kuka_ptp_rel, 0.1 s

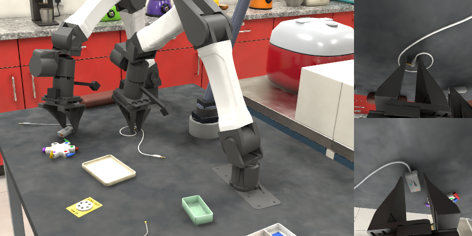R joints 25 16 109 42 86 -15, 365 -152 870, 17 17 -97, -65 76 2, 38. L joints 71 25 97 41 91 -3, 192 -74 865, 10 -25 -96, 96 28 3, 22. Camera 598 1056 1392, -40 -83 -38, -91 42 2

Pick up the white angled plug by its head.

R: PTP_REL {A1 0.00, A2 0.19, A3 0.23, A4 -0.42, A5 0.00, A6 0.00}
